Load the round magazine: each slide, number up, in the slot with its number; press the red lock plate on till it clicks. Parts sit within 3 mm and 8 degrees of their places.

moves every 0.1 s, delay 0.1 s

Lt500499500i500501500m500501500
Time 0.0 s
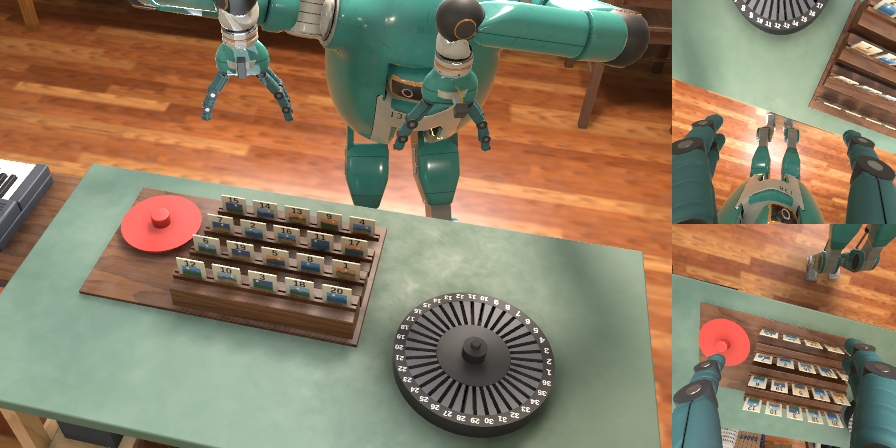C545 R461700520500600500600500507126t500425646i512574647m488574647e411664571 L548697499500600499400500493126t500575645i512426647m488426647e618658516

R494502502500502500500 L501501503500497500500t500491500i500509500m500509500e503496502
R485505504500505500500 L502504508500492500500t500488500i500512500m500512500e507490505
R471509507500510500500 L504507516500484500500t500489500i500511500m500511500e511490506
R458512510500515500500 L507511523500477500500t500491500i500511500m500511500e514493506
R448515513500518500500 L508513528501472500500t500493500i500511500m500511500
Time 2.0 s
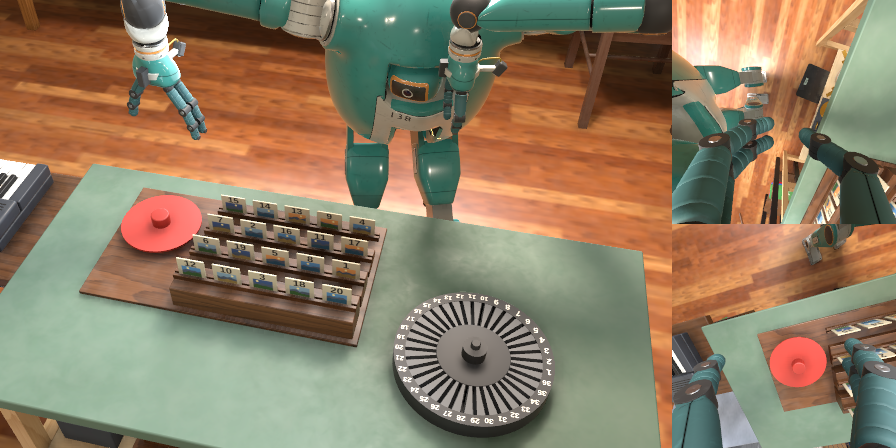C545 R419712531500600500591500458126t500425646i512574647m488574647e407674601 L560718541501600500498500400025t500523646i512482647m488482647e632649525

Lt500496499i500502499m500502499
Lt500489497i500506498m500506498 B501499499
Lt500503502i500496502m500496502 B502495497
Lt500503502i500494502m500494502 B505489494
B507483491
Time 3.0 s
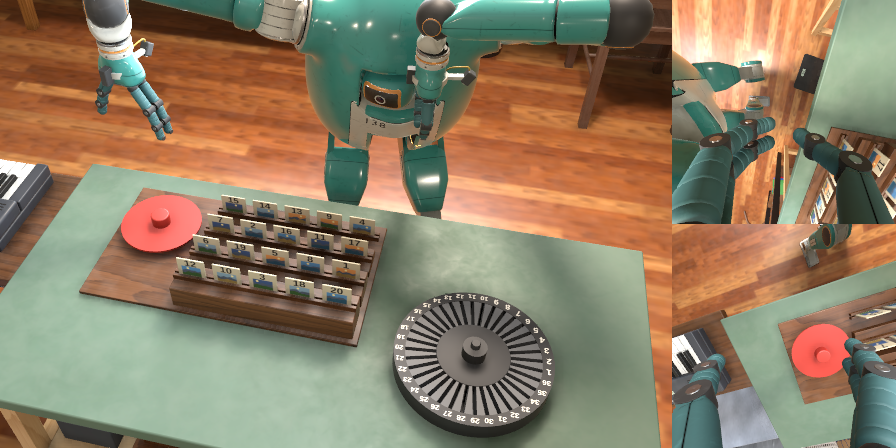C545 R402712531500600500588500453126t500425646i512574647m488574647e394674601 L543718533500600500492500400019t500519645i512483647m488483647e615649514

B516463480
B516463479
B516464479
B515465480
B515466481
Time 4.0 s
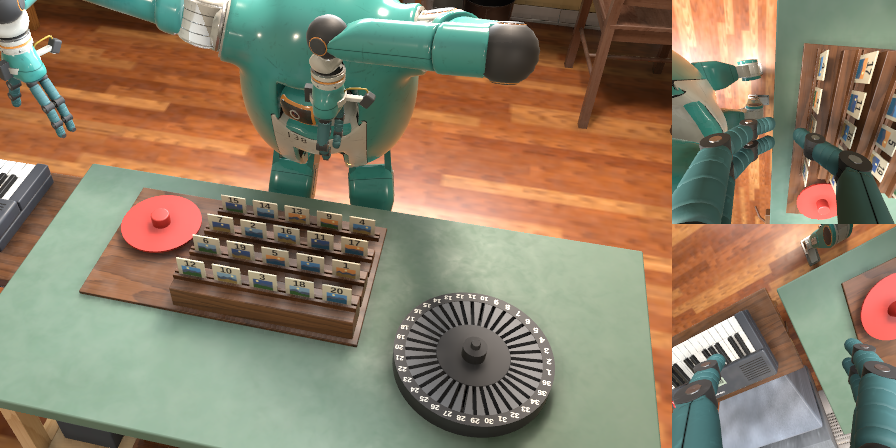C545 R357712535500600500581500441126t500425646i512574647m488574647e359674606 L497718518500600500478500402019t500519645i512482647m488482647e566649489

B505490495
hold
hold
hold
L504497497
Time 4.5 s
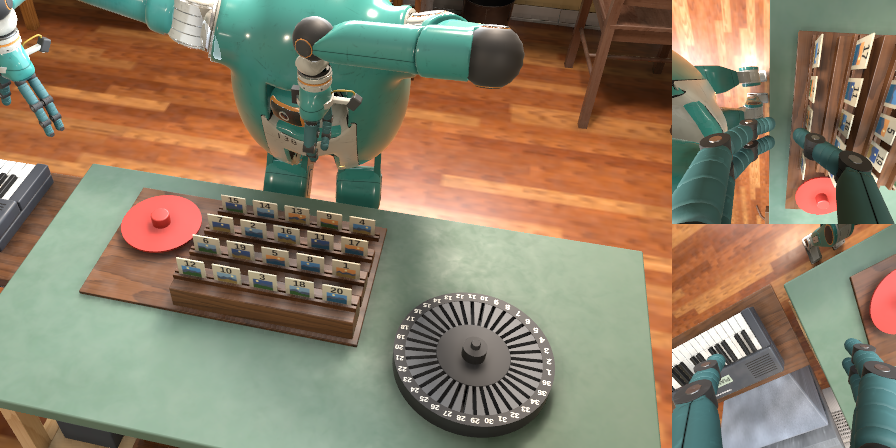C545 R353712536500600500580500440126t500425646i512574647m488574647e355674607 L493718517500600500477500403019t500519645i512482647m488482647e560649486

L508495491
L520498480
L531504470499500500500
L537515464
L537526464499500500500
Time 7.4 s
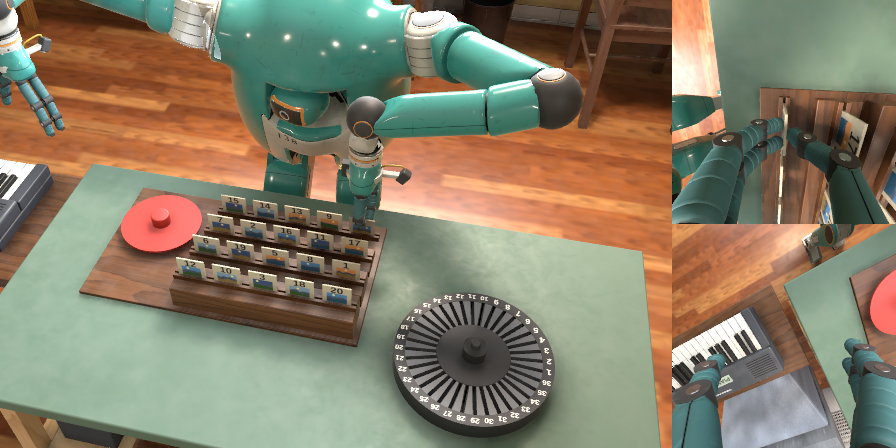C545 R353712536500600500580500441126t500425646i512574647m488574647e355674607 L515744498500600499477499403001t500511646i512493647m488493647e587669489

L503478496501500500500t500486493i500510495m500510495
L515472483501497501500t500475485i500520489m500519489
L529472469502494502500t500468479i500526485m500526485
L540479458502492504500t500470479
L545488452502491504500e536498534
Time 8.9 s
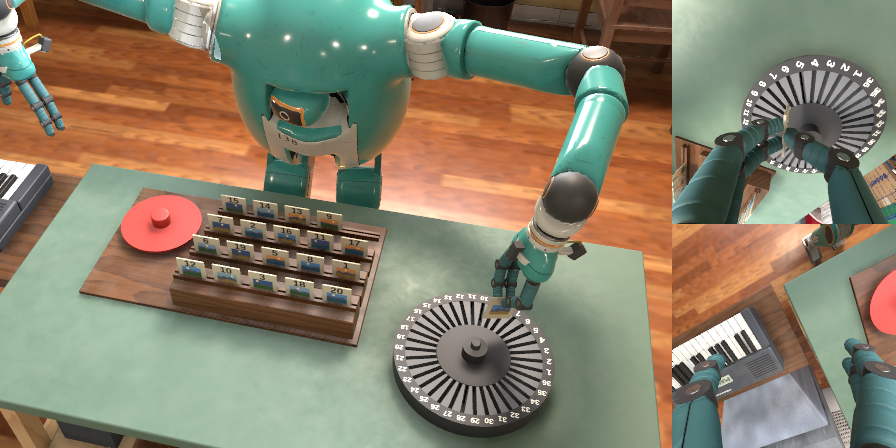C545 R353712536500600500580500440126t500425646i512574647m488574647e355674607 L573729436478598503517506402000t500507644i512494646m488494646e608670507

L519503479500496501500
L509504489
L503503496
hold
hold
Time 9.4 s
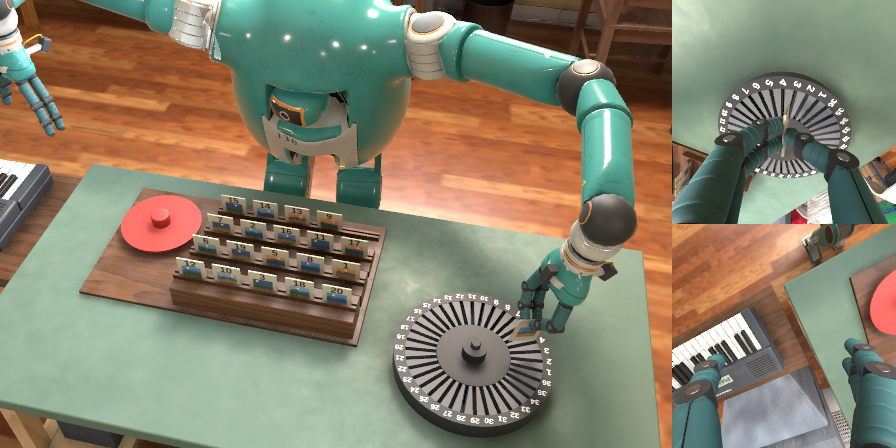C545 R353712536500600500580500441126t500425646i512574647m488574647e355674607 L580730428476597502521507402000t500507644i512494646m488494646e604673501

hold
hold
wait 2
L503499505500499500500t500472481i500526484m500526485
L506498510500498500500
L505498508
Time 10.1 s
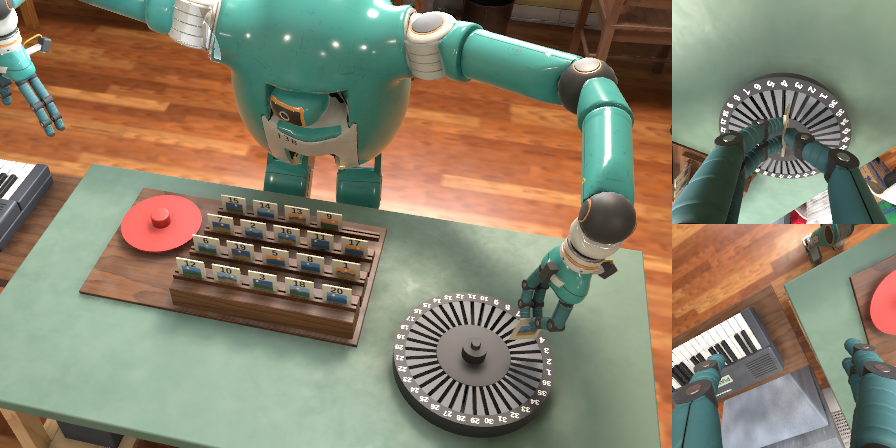C545 R353712535500600500580500441126t500425646i512574647m488574647e355674607 L582730430477597501523507403000t500507644i512494646m488494646e606672503

L502500503
hold
L500500500
hold
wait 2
L500509500501500500500
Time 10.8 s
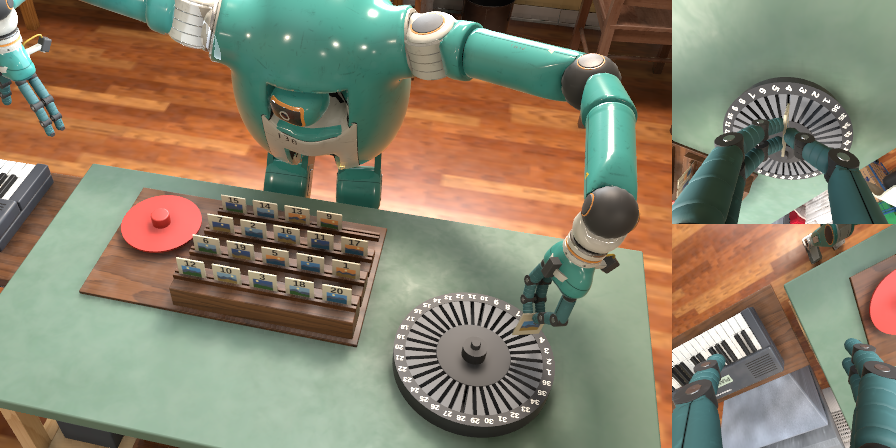C545 R353712536500600500580500441126t500425646i512574647m488574647e355674607 L582730431477597501523507403000t500507644i512494646m488494646e606672504

L499517501
L500517501501500500500
L501513500
L501509500500500499500
L501507501501500497500
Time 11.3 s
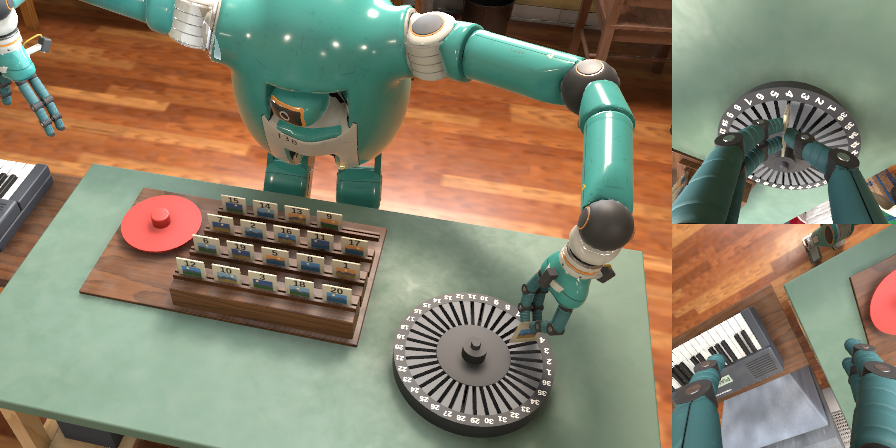C545 R353712536500600500580500441126t500425646i512574647m488574647e355674607 L582736431477597503523508403000t500507644i512494646m488494646e606674503

L498507500502500493500
L495508499502500489500
L493510498503500487500
L494512498503500488500
L496512499502500492500
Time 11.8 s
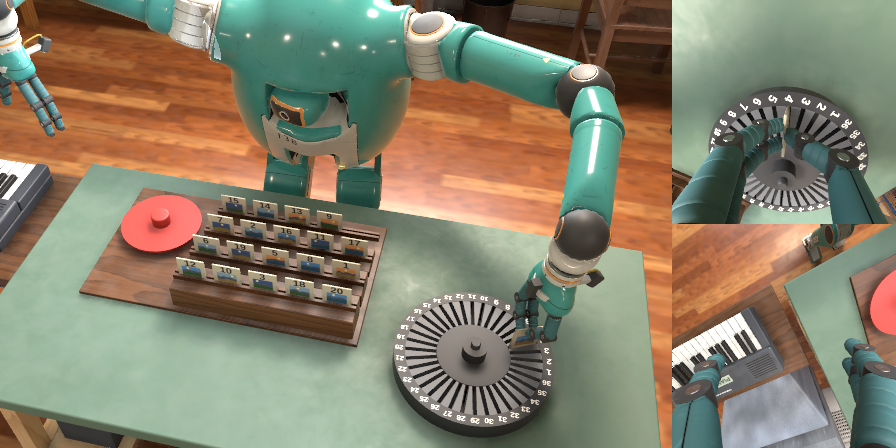C545 R353712536500600500580500440126t500425646i512574647m488574647e355674607 L581741431491599506524508403000t500507644i512494646m488494646e603675499

L498509500501500496500
L500505501
hold
hold
L500501500t500478487i500520489m500520489
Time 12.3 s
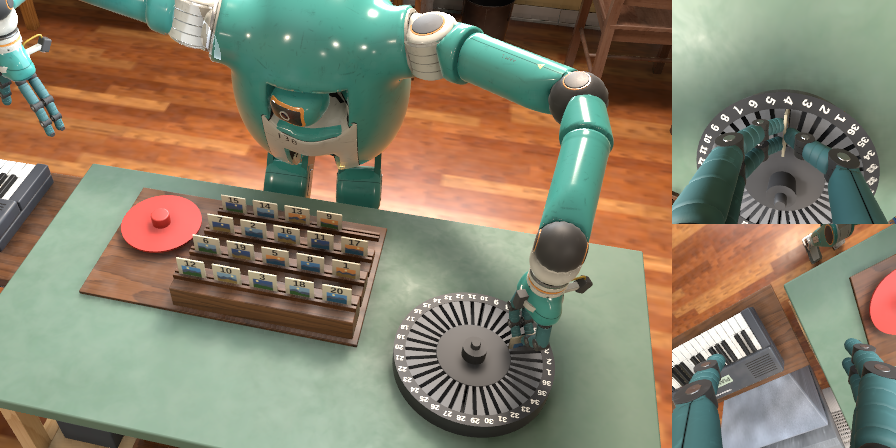C545 R353712535500600500580500441126t500425646i512574647m488574647e355674607 L580744431499600508525508403000t500508644i512494646m488494646e600676497

Lt500492496i500507497m500507497
Lt500501500i500499500m500499500
Lt500502500i500498500m500498500
Lt500503500i500497500m500497500
Lt500503500i500496500m500496500
Lt500509500i500491500m500491500
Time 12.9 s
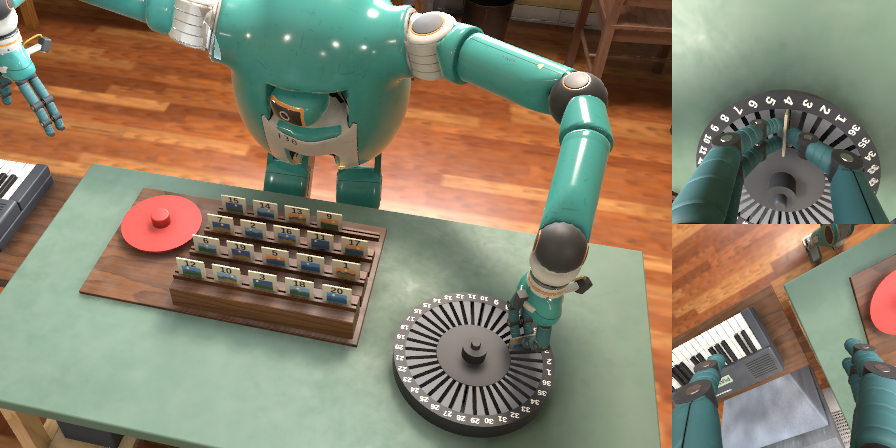C545 R353712536500600500580500441126t500425646i512574647m488574647e355674607 L580745431499600508525508403003t500511645i512492646m488492646e600676497

hold
Lt500505500
Li500497500m500497500
L500498500i500498500
L499490501
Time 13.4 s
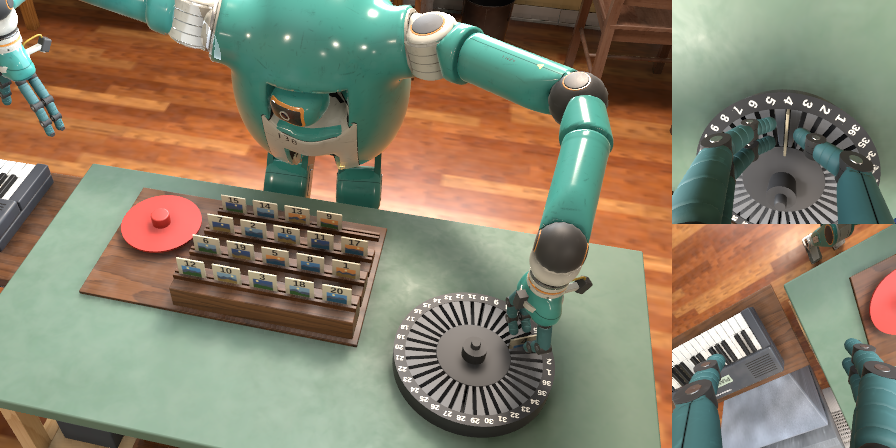C545 R353712536500600500580500441126t500425646i512574647m488574647e355674607 L580745431499600508525508403019t500519645i512483646m488483646e600676497

L495481504500501500500
L481476513499504500500
L465477524499507500500e507483512
L454482533498509500500
L449489537498510500500
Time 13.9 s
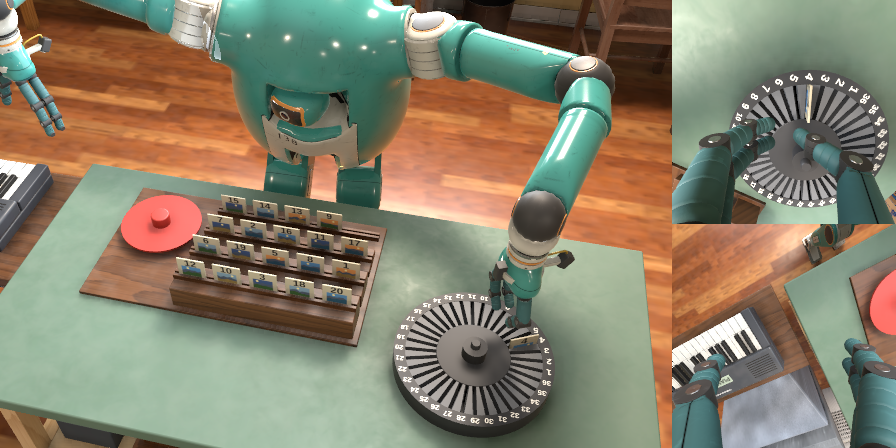C545 R353712536500600501580500441126t500425646i512574647m488574647e355674607 L570735438499600506518506402019t500519645i512482646m488483646e602671500

L446494539499510500500
L445498539499510500500
L444500539499511501500e491494493
L445500539499511501500e486493489
L445500539499511501500
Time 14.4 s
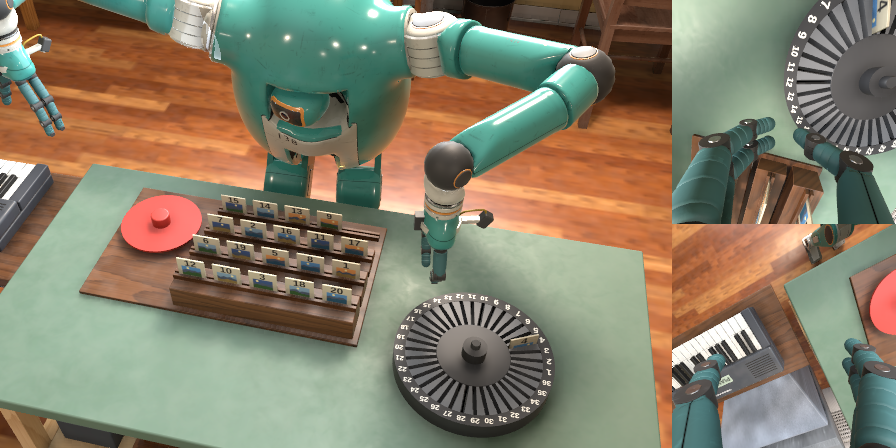C545 R353712536500600500580500440126t500425646i512574647m488574647e355674607 L538732461501600502496502400019t500519645i512482646m488483646e600666499

L446500539499511501500
L449500537499510501500
L454500534499509501500
L467502525499507501500e475497486
L479503515500504501500e485496492
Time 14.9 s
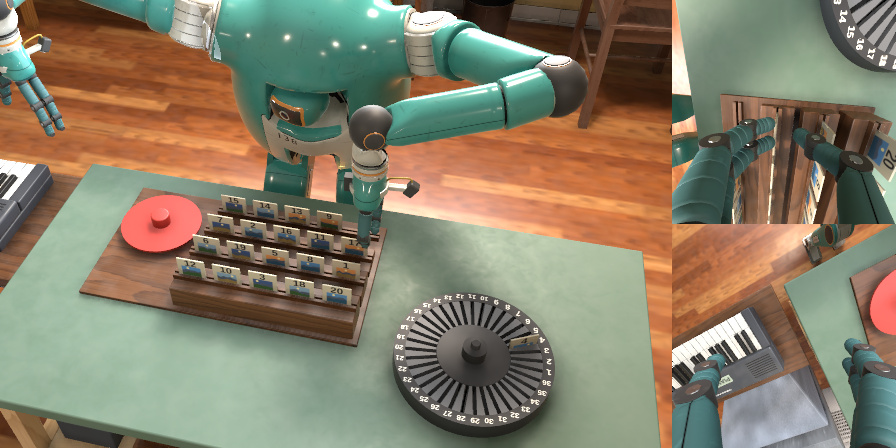C545 R353712536500600501580500441126t500425646i512574647m488574647e355674607 L514733478501600499480499402019t500519645i512482646m488483646e588665491

L491502506
hold
L500500500
L500500500
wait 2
L501508500t500496500i500505500m500505500
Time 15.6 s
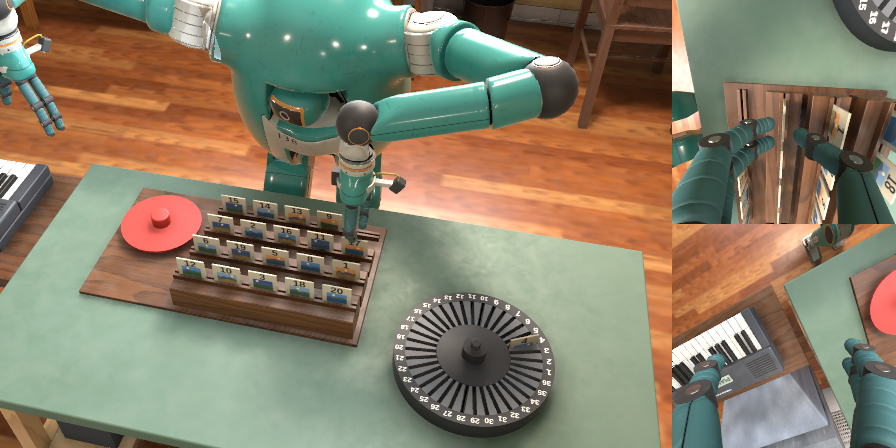C545 R353712536500600500580500441126t500425646i512574647m488574647e355674607 L510733481500600499478499403019t500519645i512482646m488483646e584664488

L502515500500501500500
L501517501
L500513501t500496501i500505500m500505500
L500507500i500505500m500505500
Lt500496500i500505500m500505500
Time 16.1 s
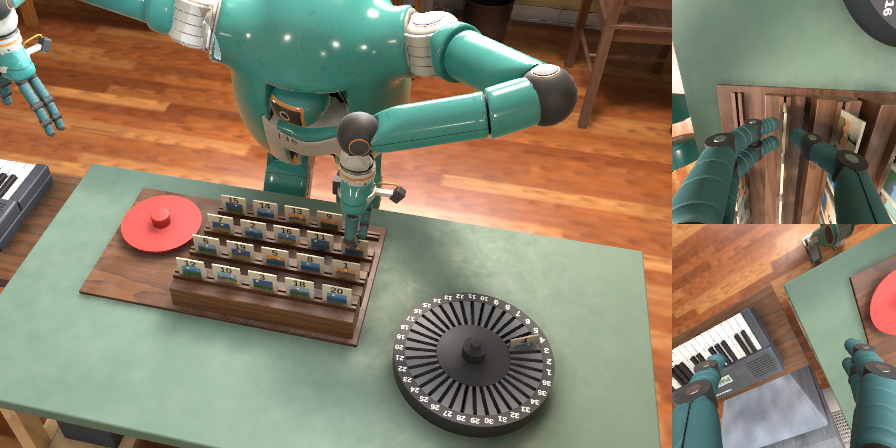C545 R353712535500600500580500441126t500425646i512574647m488574647e355674607 L511740481500600499477499403010t500515645i512487646m488488646e584667487

Lt500495500i500505500m500505500
L500499500t500494500i500505500m500505500
L500491500
L502483497t500494497i500505498m500505498
L509478487501503501500t500482489i500515492m500515492
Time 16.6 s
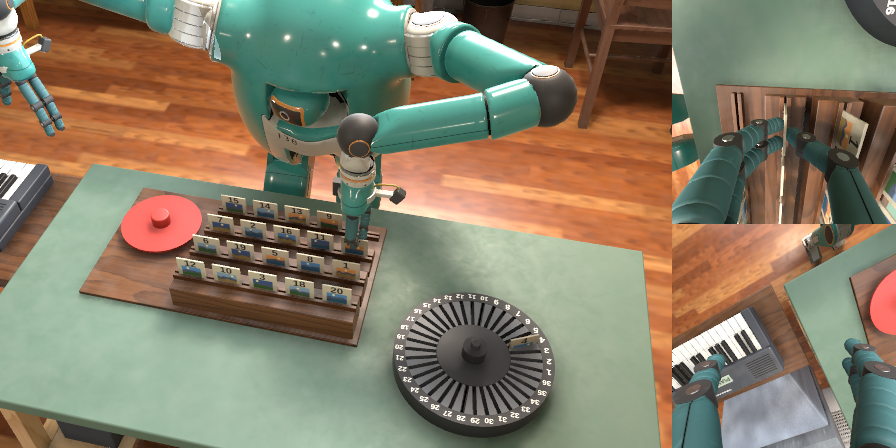C545 R353712535500600500580500441126t500425646i512574647m488574647e355674607 L511739481500600499477499403000t500510647i512492647m488493647e584667488

L518478475502506503500t500471480i500523486m500524486
L527483463504510505500t500470479i500525485m500525485
L533490455505512506500t500470480m500525485
L536495451505513505500
L536498450505513505500
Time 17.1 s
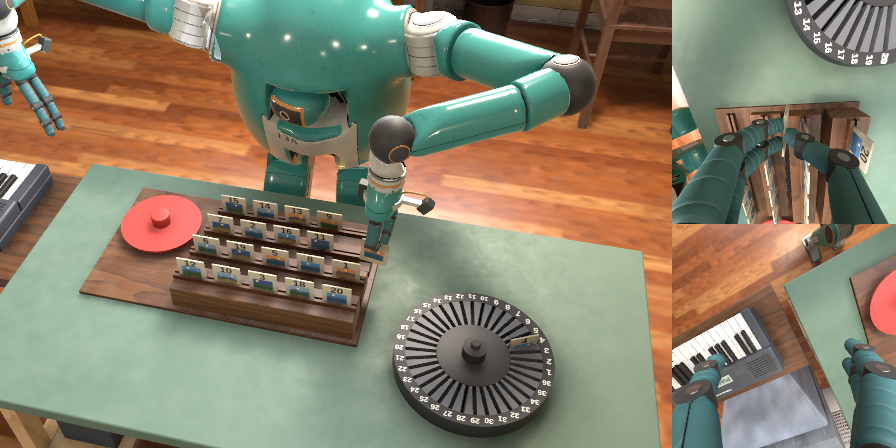C545 R353712536500600500580500441126t500425646i512574647m488574647e355674607 L524729463493600506462503408000t500508644i512494646m488494646e594668494

L536500452505513505500e499508497
L534501455505512505500e493506493
L528500463504510503500
L520501472503508502500
L512503482501505501500
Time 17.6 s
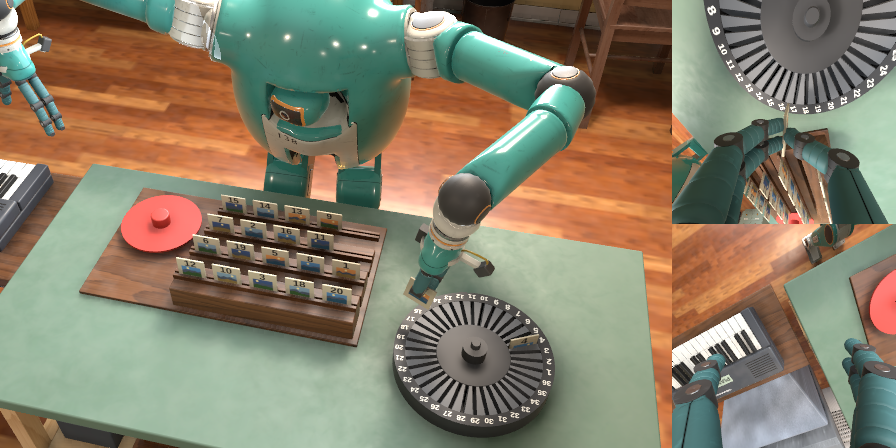C545 R353712535500600500580500440126t500425646i512574647m488574647e355674607 L539728442487598517444507417000t500507644i512494646m488494646e592671491

L506504491500503500500
hold
hold
L500500500
hold
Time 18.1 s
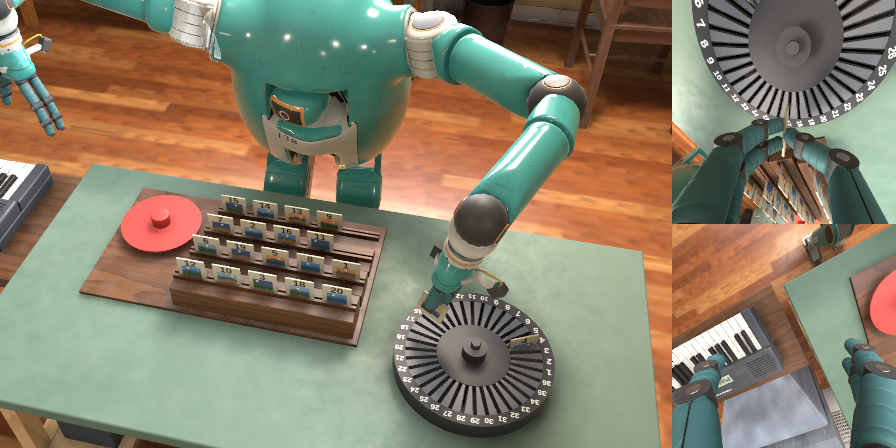C545 R353712536500600500580500441126t500425646i512574647m488574647e355674607 L543729437487597520440508420000t500507644i512494646m488494646e589673489

hold
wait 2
L500510499499500501500
L501519499498500501500
L502520499
L501513499
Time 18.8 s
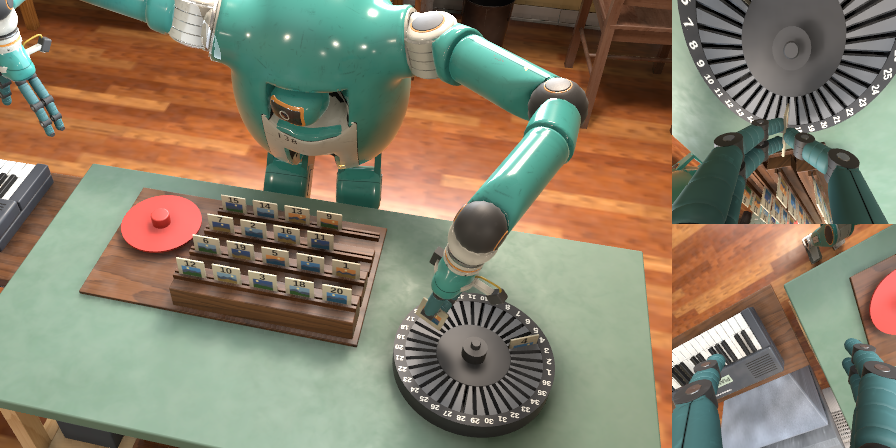C545 R353712535500600500580500441126t500425646i512574647m488574647e355674607 L543735437486597518440506420000t500507644i512494646m488494646e590674490

L500509499499500500500
L501507499498500498500
L499507501496500494500
L495507503493500491500
L494510504492500490500
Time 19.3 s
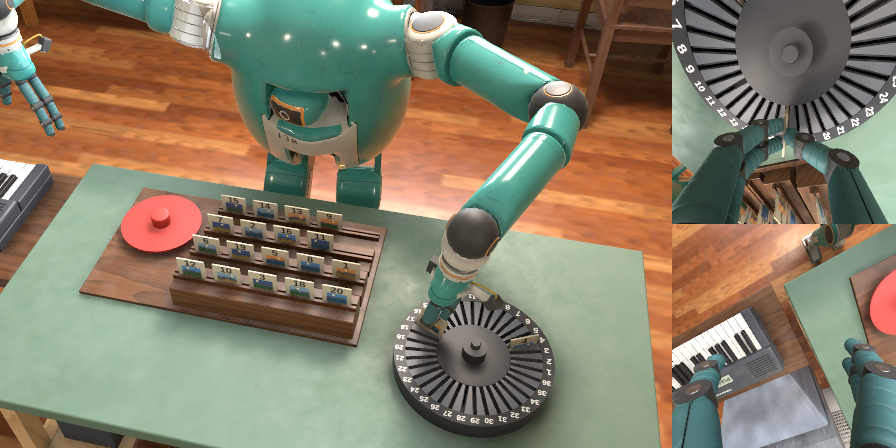C545 R353712536500600500580500441126t500425646i512574647m488574647e355674607 L543739437492599514440506420000t500507644i512494646m488494646e590676489

L494512504492500490500
L496512503495500493500t500471481m500526484
L498509501
L500505500
L500502500
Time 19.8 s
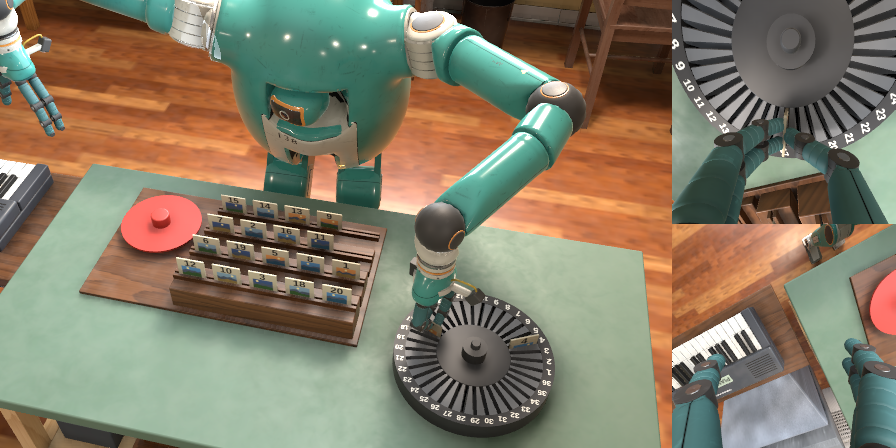C545 R353712536500600500580500441126t500425646i512574647m488574647e355674607 L541745438504600505441506420000t500508644i512494646m488494646e589676489

hold
L500500500
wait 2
Lt500484492i500513494m500514493
Lt500499500i500501500m500501500
Lt500502500i500499500m500499500
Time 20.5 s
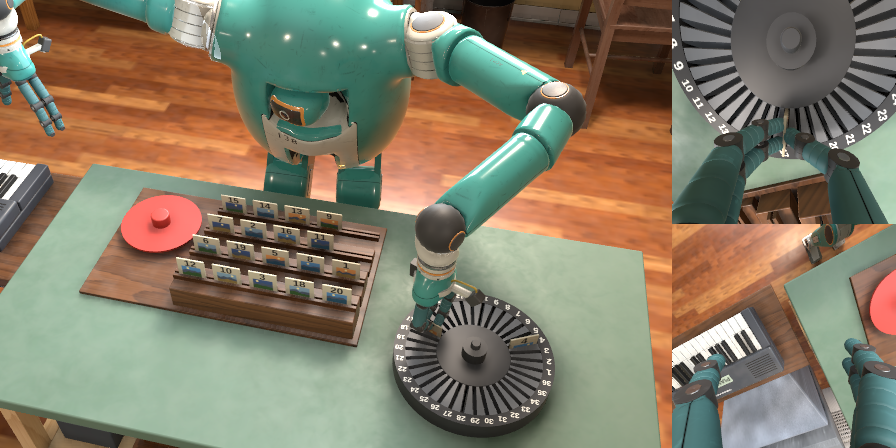C545 R353712536500600500580500441126t500425646i512574647m488574647e355674607 L542745438504600505441506420000t500508645i512494646m488494646e590676489

Lt500502500i500497500m500497500
Lt500503499i500497499m500497499
L500500500t500508500i500491500m500490500
Lt500509500i500491500
Lt500506501
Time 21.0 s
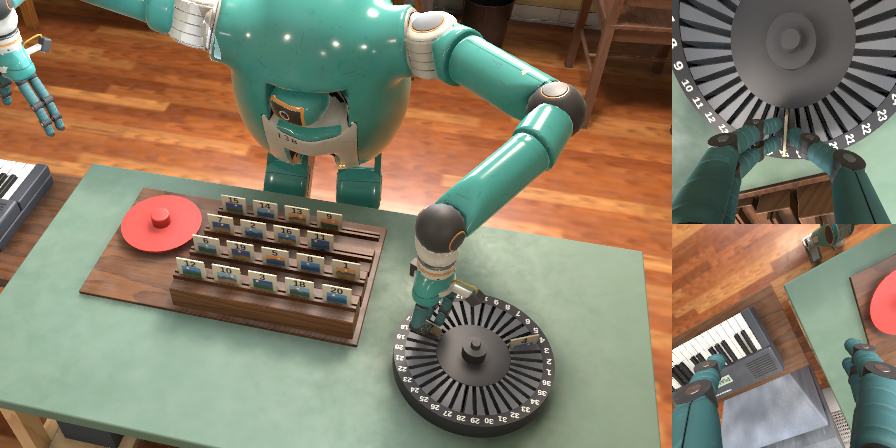C545 R353712536500600500580500441126t500425646i512574647m488574647e355674607 L541745438504600505441506419010t500514645i512488646m488488646e590676489

hold
hold
L499494500
L499483501
L490472508499497500500
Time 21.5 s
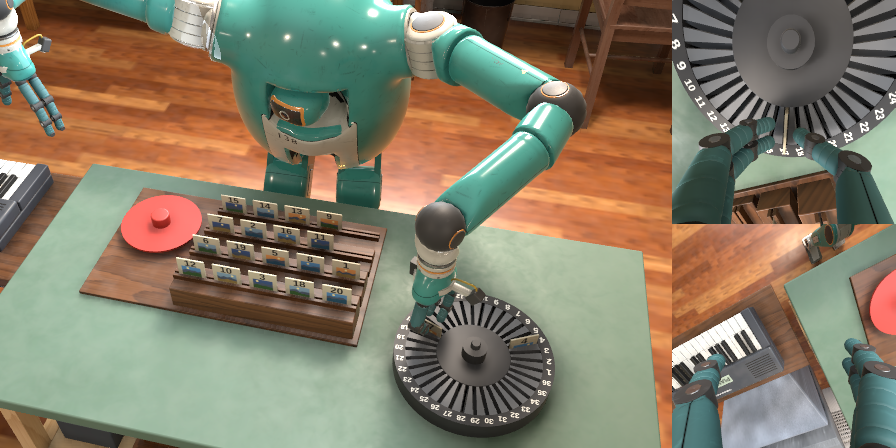C545 R353712535500600500580500441126t500425646i512574647m488574647e355674607 L541743438504600505441506419019t500519646i512482646m488482647e589675489

L474466519499491501500
Re500501500 L460470529498487501500e492481500
L451480536498484501500e488484497
L447489538498483501500e481487493
L449495537498483502500
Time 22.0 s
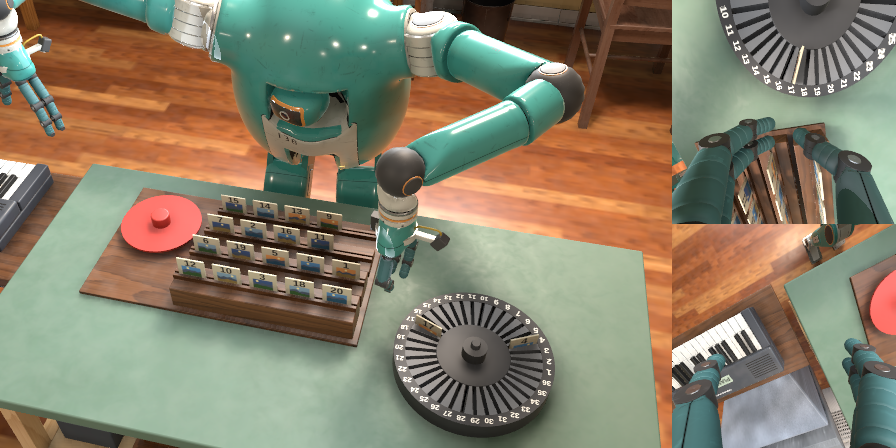C545 R353712536500600500580500441126t500425646i512574647m488574647e355674607 L523729452502600501459502409019t500519646i512482646m488482647e587667489

L458499531499485502500
L472502522499490501500
L485503511500495500500
L494502504500498500500
hold
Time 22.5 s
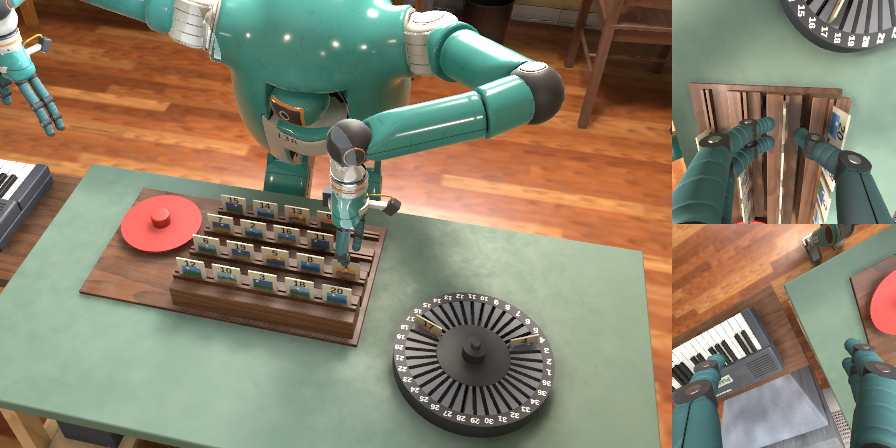C545 R353712536500600500580500441126t500425646i512574647m488574647e355674607 L507729463501600499477499403019t500519646i512482646m488482647e578664485

hold
hold
hold
L501507499500499501500t500495500i500505500m500505500
L501515499
L501517500t500495500m500505500
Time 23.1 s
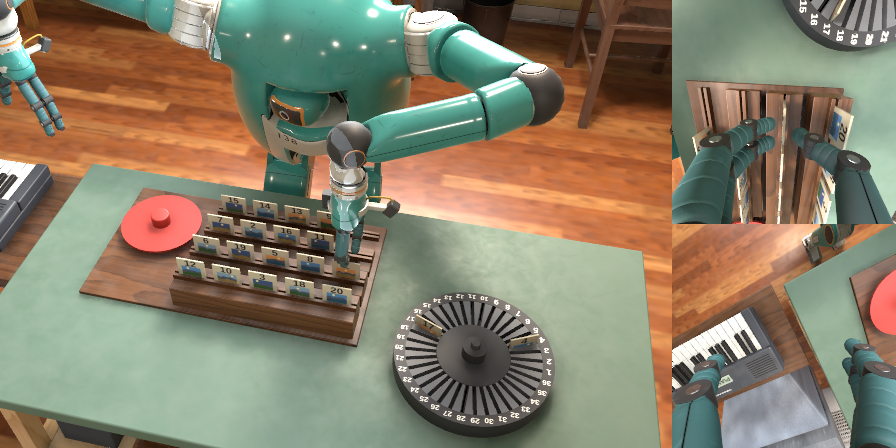C545 R353712536500600500580500441126t500425646i512574647m488574647e355674607 L507731463500600499478499403016t500517646i512484646m488484647e578665485

L500513500t500495500i500505500m500506500
L500507500t500495500i500505500m500505500
Lt500495500m500506500
Lt500495500i500505500m500506500
L500498500t500495500i500505500
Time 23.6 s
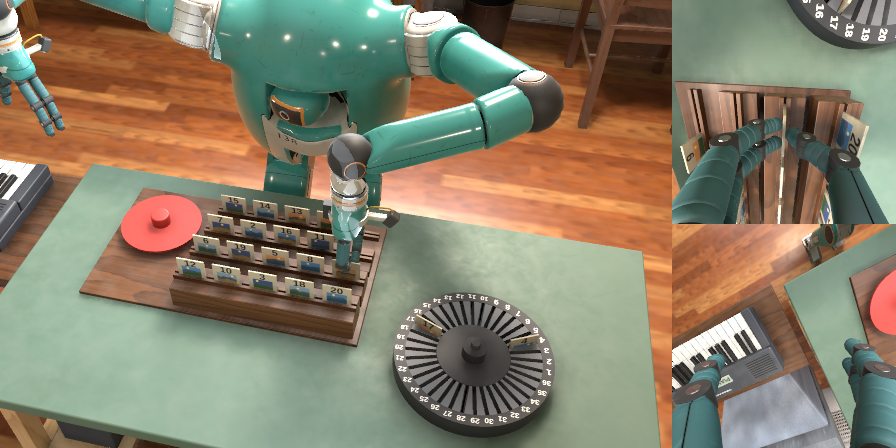C545 R353712536500600500580500441126t500425646i512574647m488574647e355674607 L507736463500600499478499403002t500510646i512491647m488491647e578668485

L500491500t500500499i500505500m500501499
L503482498t500487493i500509496m500511495
L515478490500500499500t500475485i500518490m500520489
L528480482501501497500t500467477i500524485m500526484
L540486475501501496500t500468478m500526485
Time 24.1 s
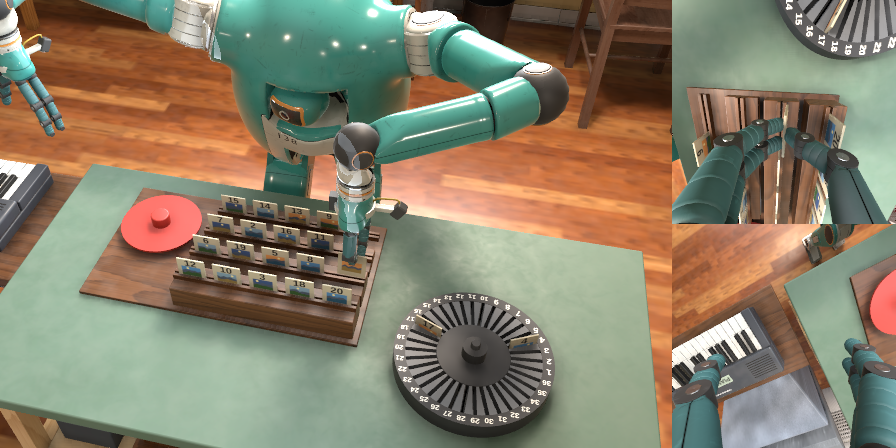C545 R353712536500600500580500441126t500425646i512574647m488574647e355674607 L511729460501600499478499403000t500508645i512494646m488493647e580665486

L549492470500501495500e519497511
L553497468500501494500t500469479e517499510
L554498467500501494500e515501509
L553500467500501494500e511503506
L553500467500501494500e508503504
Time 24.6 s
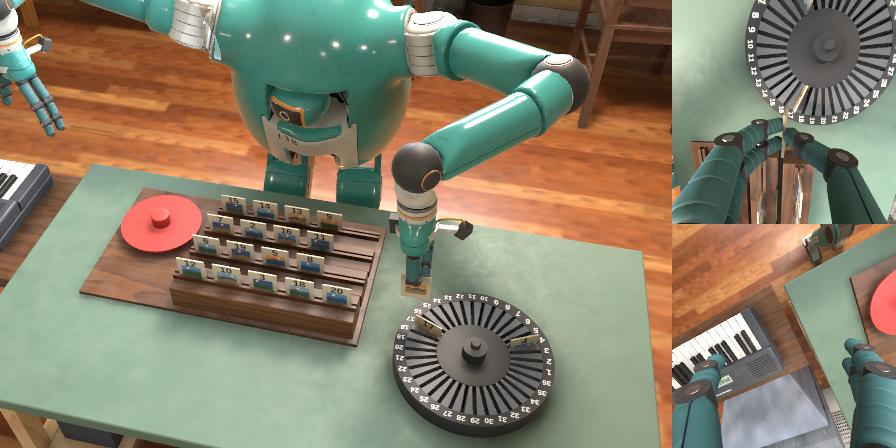C545 R353712536500600501580500441126t500425646i512574647m488574647e355675607 L538725444510600500476502403000t500507645i512494646m488494646e589665491

L553501467500501495500e505503502
L553501467500501495500
L552503468500501494500
L549504470499501494500
L541506475499501495500
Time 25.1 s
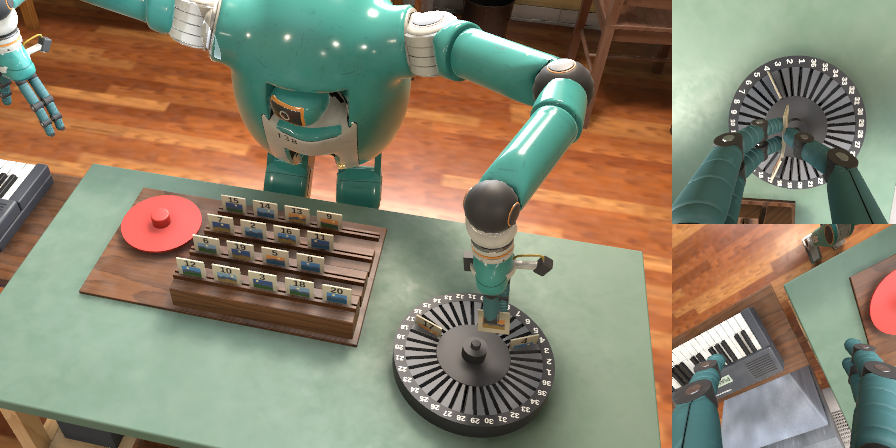C545 R353712536500600500580500441126t500425646i512574647m488574647e355674607 L567726427519598501475506403000t500507645i512494646m488494646e591667492

L531508481499501496500
L517509489
L507509495
hold
hold
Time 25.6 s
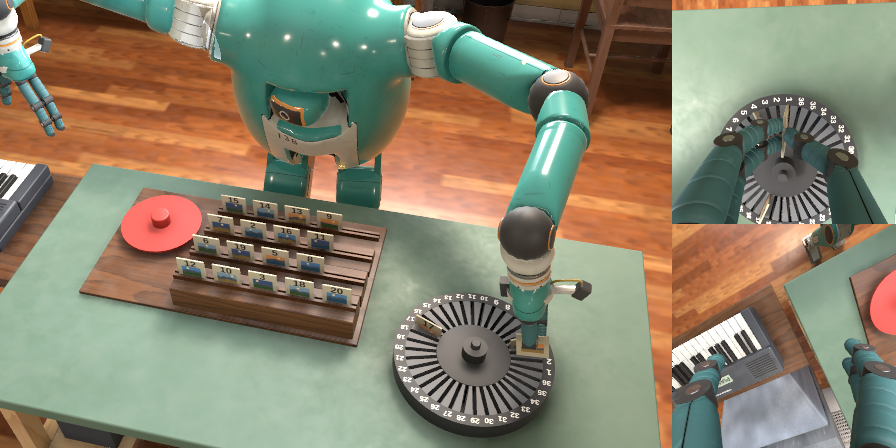C545 R353712536500600500580500441126t500425646i512574647m488574647e355674607 L578730420523597500474506404000t500507645i512494646m488494646e590671490

hold
hold
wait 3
L500508500501500499500
L499516500t500470480i500525485
L499517499500500499500
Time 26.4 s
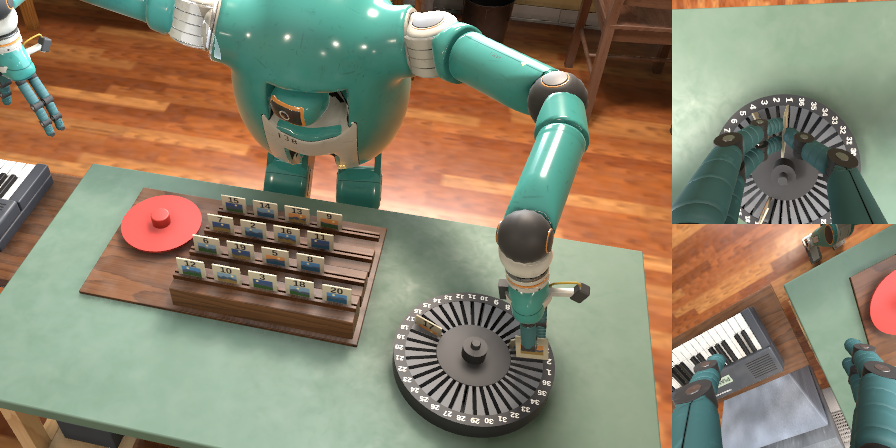C545 R353712536500600500580500441126t500425646i512574647m488574647e355674607 L578733420524597501474507404000t500507645i512494646m488494646e589672489

L499513500
L499509501500500501500
L499507501501500503500
L502507499502500507500
L505508498503500511500
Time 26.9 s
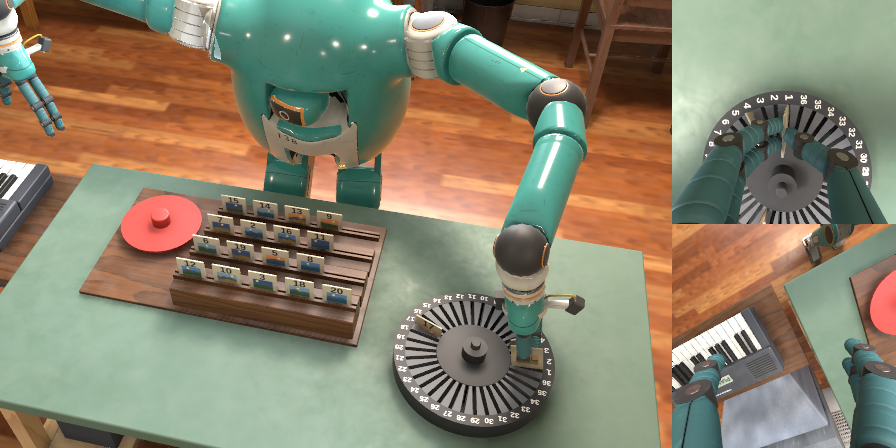C545 R353712536500600500580500441126t500425646i512574647m488574647e355674607 L578738420521598501474507404000t500507645i512494646m488494646e589674489

L507510498504500512500
L507512499503500511500
L504512499502500508500
L502510500
L500506500
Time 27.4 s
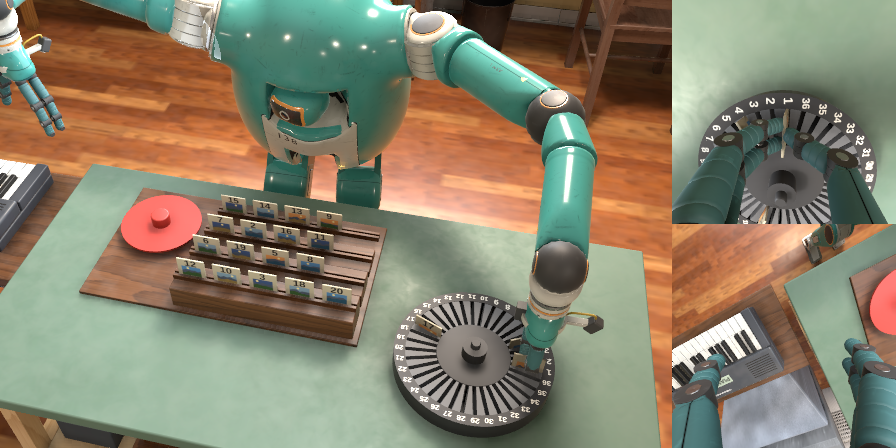C545 R353712535500600500580500441126t500425646i512574647m488574647e355674607 L580744419503600506472507404000t500507645i512494646m488494646e590679489

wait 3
Lt500484492i500513494m500514494
Lt500499500i500501500m500501500
Lt500501500i500499500m500499500
Lt500502500i500497500m500497500
Lt500503499i500496499m500496499
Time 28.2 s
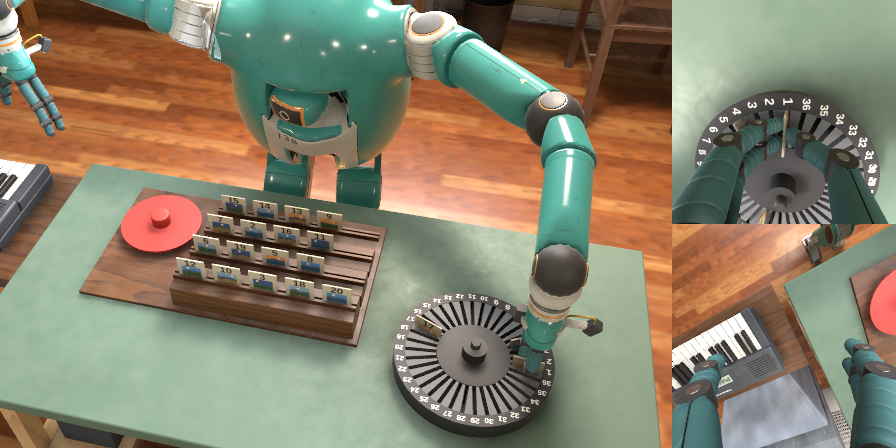C545 R353712536500600500580500441126t500425646i512574647m488574647e355674607 L580745419503600506472507404000t500510646i512492647m488492647e590680489

Lt500508499i500492499m500491499
Lt500510500i500492500
Lt500507500
Lm500497501
hold
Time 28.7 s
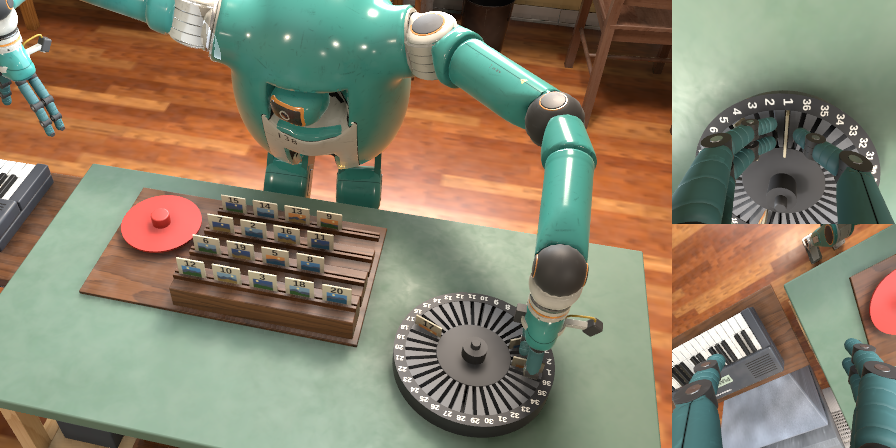C545 R353712536500600500580500441126t500425646i512574647m488574647e355674607 L580745419503600506472507404019t500519645i512484646m488483646e590680489

L500494500
L499483500t500500501
L489473503
L473466509500499501500
L458466514499499501500e502478505
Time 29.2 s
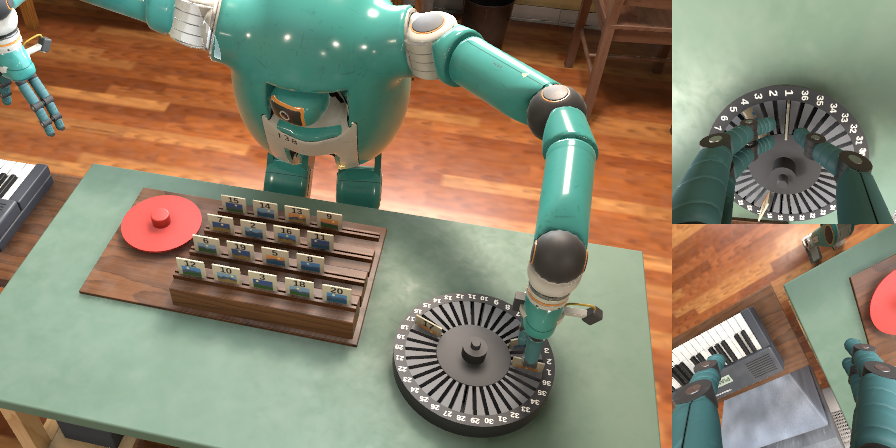C545 R353712535500600500580500441126t500425646i512574647m488574647e355674607 L577737420503600506473507404019t500519646i512483646m488483647e590677489

L447474518499499501500
L442483520499499501500
L439489521499499501500
L438492521499499501500
L437495522499498501500
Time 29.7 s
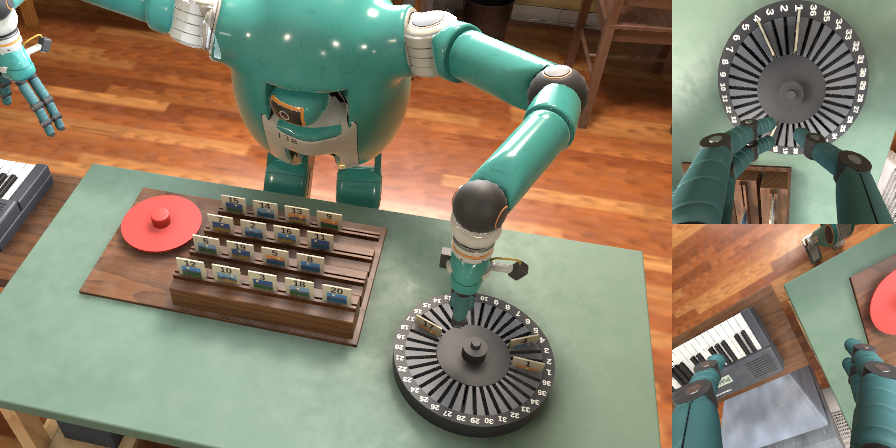C545 R353712535500600500580500441126t500425646i512574647m488574647e355674607 L548725430502600503474504403019t500519646i512483646m488483647e589669490

L437496522499498501500e478492491
L438498522499499502500
L440499521499499501500
L443499520498499501500
L455501516
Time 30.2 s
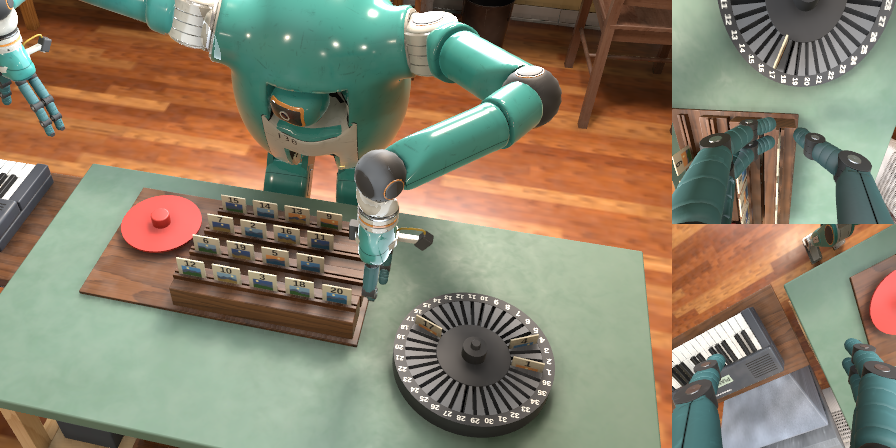C545 R353712536500600501580500440126t500425646i512574647m488574647e355674607 L511724443501600500477500403019t500519646i512483646m488483647e573665483

L470503511
L484503505500500501500
L494501502
hold
L500500500
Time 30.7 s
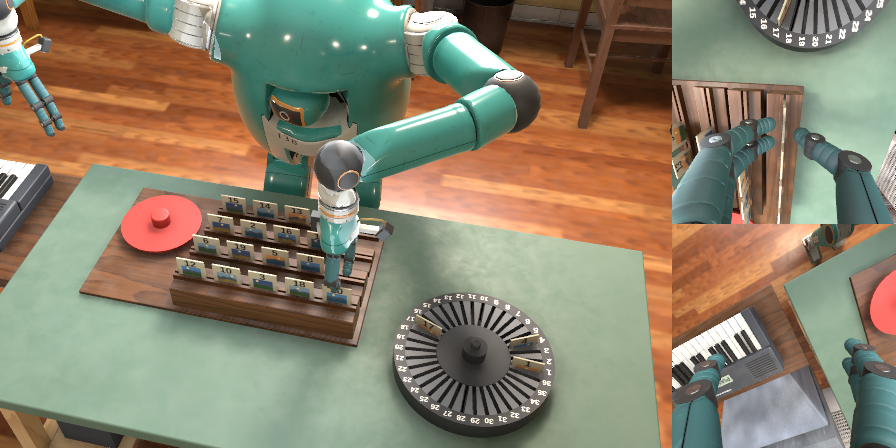C545 R353712536500600500580500441126t500425646i512574647m488574647e355674607 L503725446500600499477499403019t500519646i512483646m488483647e568666482

hold
hold
L500508500t500495500i500503501m500505500
L500516500t500494500i500504501m500506500
L500517500t500494500i500505500m500506500
L500513500t500494500i500506500m500506500
